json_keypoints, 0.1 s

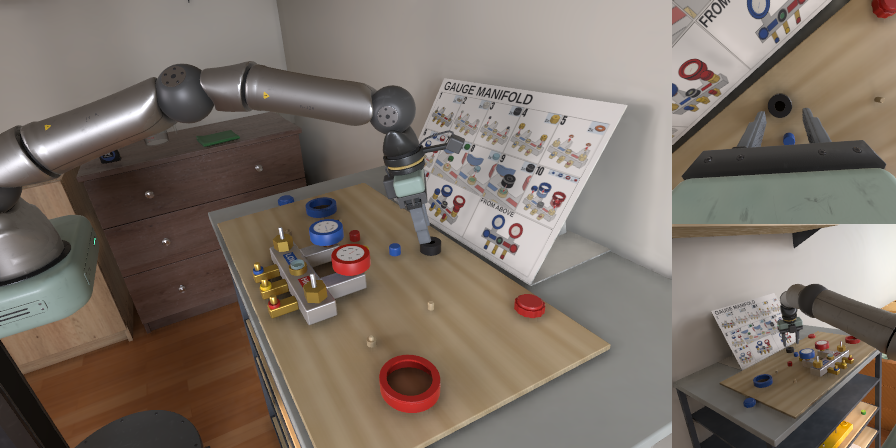R 735 -301 61, 18 -13 -98, -55 -83 1, 53. Camera 349 -864 439, 32 83 -46, 91 -41 -11
{"arm": {"points": [713.5, -286.1, 178.4, 754.6, -270.9, 60.9, 714.6, -331.4, 61.5]}}

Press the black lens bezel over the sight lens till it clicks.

{"arm": {"points": [726.1, -288.0, 167.9, 770.5, -273.6, 51.5, 730.5, -334.2, 51.4]}}
